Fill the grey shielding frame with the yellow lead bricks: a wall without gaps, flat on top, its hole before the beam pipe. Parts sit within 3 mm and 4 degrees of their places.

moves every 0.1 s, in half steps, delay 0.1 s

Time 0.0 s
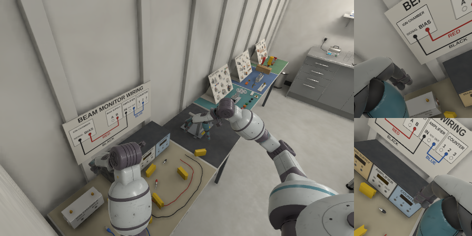C539 R547697457501600499409501542119t521486652i530630654m506630655e668700433 L446684370500600499591500458119t521513652i530370654m506370654e492713286

hold
B500499500
B501495500
B503490500
B505485500
B506481500
B507476500
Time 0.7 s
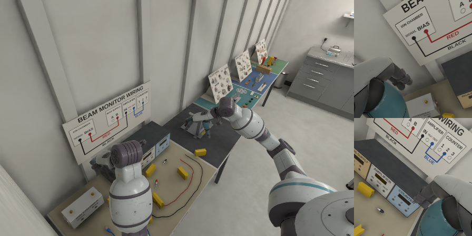C539 R548697460501600500409501542119t521486652i530630654m506630655e668700437 L447684374500600500591500458119t521513652i530370654m506370654e493713290

B508473500
B508470500
B509467500
B510465500
B511464500
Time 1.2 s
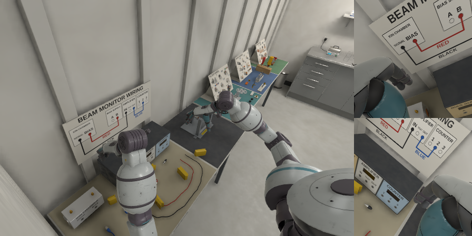C539 R550697476501600500409501542119t521486652i530630654m506630655e671700453 L449684390500600499591500458119t521513652i530370654m506370654e495713306

B511463500
B511463500
B510464500
B510466500
B509468500
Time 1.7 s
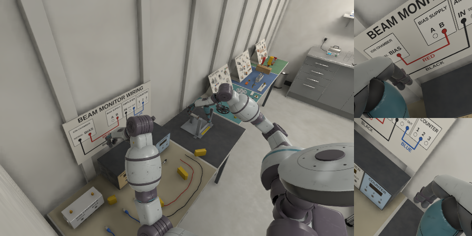C539 R553697497501600499409501542119t521486652i530630654m506630655e674700473 L452684411500600499591500458119t521513652i530370654m506370654e499713326

B508470500
B508473500
B507477500
B506481500
B504485500
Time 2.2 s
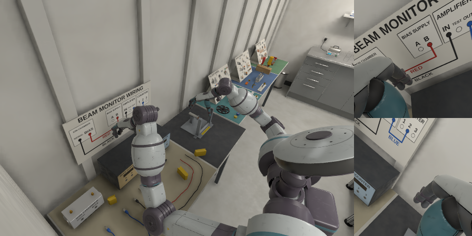C539 R556697512501600499409501542119t521486652i530630654m506630655e676700490 L455684426500600499591500458119t521513652i530370654m506370654e501713342

B503490500
B501495500
hold
hold
hold
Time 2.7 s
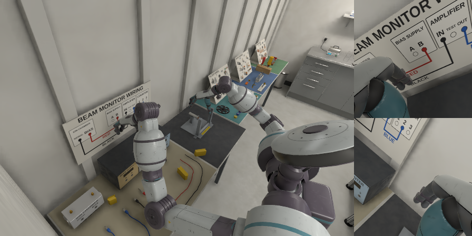C539 R557697518501600499409501542119t521486652i530630654m506630655e677700494 L456684432500600499591500458119t521513652i530370654m506370654e502713347

hold
hold
hold
hold
hold
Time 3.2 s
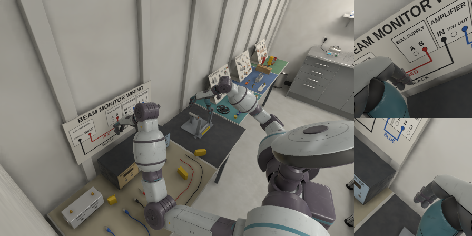C539 R556697518501600499409501542119t521486652i530630654m506630655e677700494 L455684432500600499591500458119t521513652i530370654m506370654e502713347

R498500496 L500496497
R492506481500498500500t500503501i500497501m500496500 L492484487502502504500e481490478
R482514461500494500500t500507501i500493501m500493500 L485466474504504508500e459478451
R468522433500492500500t500510501i500490501m500490500 L475444453508508513500e439460421
R458528413501490498500t500511501i500489500m500489500 L469428441511512516500e427444397
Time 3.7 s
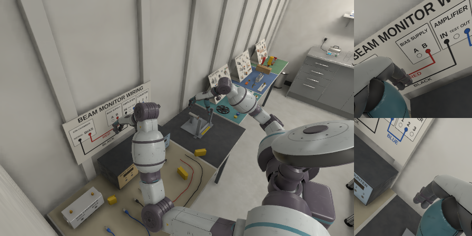C539 R555699514501600499408501540117t521489653i530626655m506627654e677700495 L454681429497600500590503457119t521513652i530370654m506370654e498710342

R454530405503488500500t500510500i500490500m500489500 L465418433512512517500e429436388
R453534404502486501500t500511500i500490500m500489500 L465418431512512517500e450452407
R454536405499486502500t500510500i500490500m500489500e466508509 L465418433512512517500e470470430
R456534406499488502500t500510500i500489500m500489500e455516506 L466418436512512517500e480480440
R454534405499488502500t500511500i500489500m500489500e445528503 L466420436512512517500e484482445
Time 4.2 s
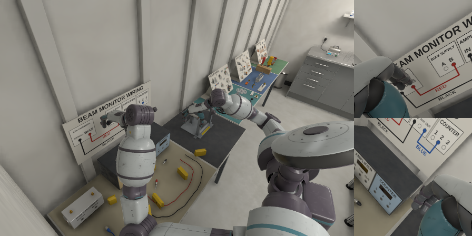C539 R543707489501600501404501529083t522506653i530609655m506610654e671699497 L444660412481598511583522448119t521513652i530370654m506370654e483697317

R454532405500486500500t500510500i500489500m500488500e436540499 L462418434515512516500e486484446
R453534404500486500500t500509500i500496500m500495500e428550493 L464420432515512516500
R453534404500488500500t500502500i500495500m500495500e422556486 L464422432515512516500
R454532405500488500500t500502500e419558481 L466424436515510516500
R454532405499488502500t500498500i500499500m500499500 L469430441514510515500
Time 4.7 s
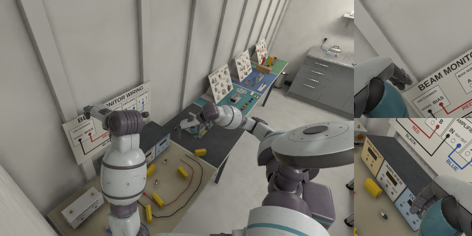C539 R531717463501600502402501518057t521519654i530597655m506597655e652710496 L434637395467591526571541443119t521514652i530370654m506370654e479692303

R454534405499486502500t500508499i500494499m500497499 L475446456510508510500
R454534405502486501500t500501500i500499500m500499500 L483464470507504508500
R454534405502488501500t500503500i500497500 L491484486504502505500
R454534405500488500500t500499500i500502500
R454534405500488500500 L500500500
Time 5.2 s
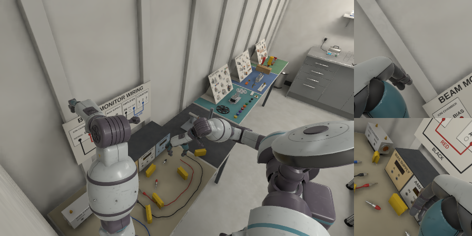C539 R520725439501600503400500507050t522522653i530592655m506594654e630725488 L428624385461585534563552443119t521514652i530370654m506370654e478690296

R456532406500488500500i500502500
R457532405500488500500
R455532403500486503500 L500500500
R454534405500486503500
R454534405502488501500
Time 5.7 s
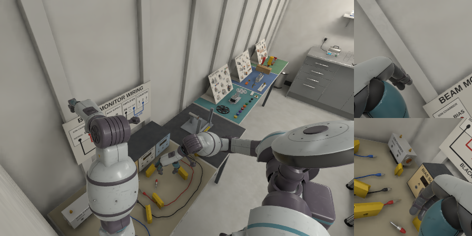C539 R506735410501600504400501494052t522522653i530594655m506594654e609736474 L428624385461585535563552443119t521514652i530370654m506370654e478690296

R454534405500488500500
R455534403499488502500
R454532405500488503500
R456532406500486503500
R458534413499486502500
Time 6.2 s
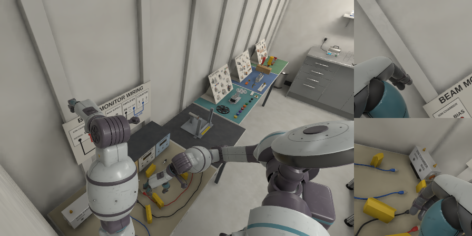C539 R494744383500600505402501483052t522522653i530594655m506594654e591743458 L428624385461585535563552443119t521514652i530370654m506370654e478690296

R464536425499488502500
R478538453499492502500
R490536480500494503500
R498524496
hold
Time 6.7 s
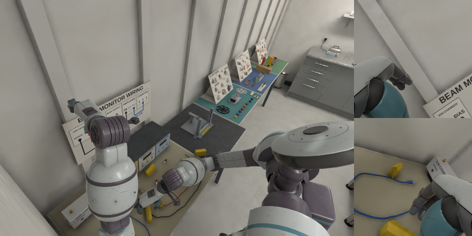C539 R486754367499600505404500473052t522522653i530594655m506594654e584746447 L428624385461585535563552443119t521514652i530370654m506370654e478690296

hold
hold
hold
hold
R500512503t500504500i500496500m500497500
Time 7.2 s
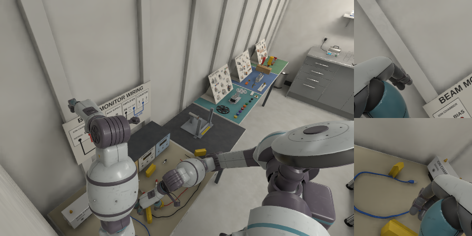C539 R486755367498600505404500473052t522522653i530594655m506594654e585747447 L428624385461585535563552443119t521514652i530370654m506370654e478690296

R500524503498502499500t500507500i500493500m500493500
R500534503t500510500i500490500m500490500
R500538503t500511500i500489500m500489500
R500538503t500510500i500489500m500489500
R500530500t500510500i500488500m500489500
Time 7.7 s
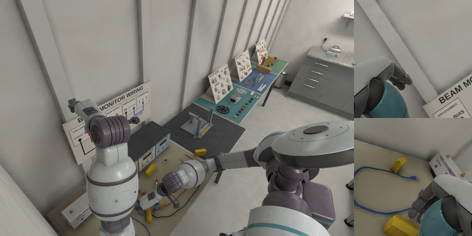C539 R486761367499600504404500474036t522529653i530586655m506586655e588748447 L428624385461585535563552443119t521514652i530370654m506370654e478690296

R500520500t500509500i500494500m500495500
R500512500t500503498i500496498m500498498
R502510501t502517494i500488495m500495497
R502506501t504530488i500480492m500490495
Rt504533487i499478491m500489495
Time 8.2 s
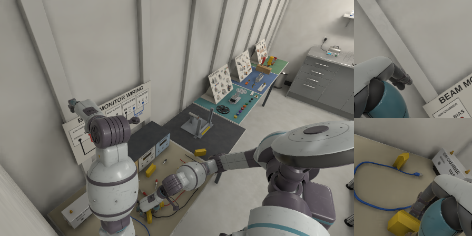C539 R486766367499600504404500474020t521537653i530578654m506578654e591750447 L428624385461585535563552443119t521514652i530370654m506370654e478690296

Rt504533487i499476491m501487495
Rt504533487
hold
R500500500
R500486500e488492506
R502466501501498498500
R499438502500492500500
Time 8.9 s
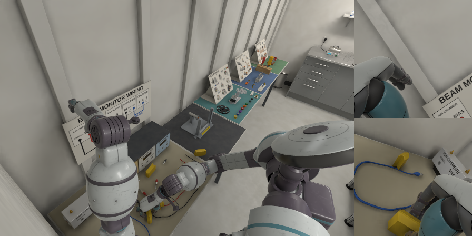C539 R486766367499600504404500474018t522538652i530577654m506578654e590749447 L428625385461585535563552443119t521514652i530370654m506370654e478690296

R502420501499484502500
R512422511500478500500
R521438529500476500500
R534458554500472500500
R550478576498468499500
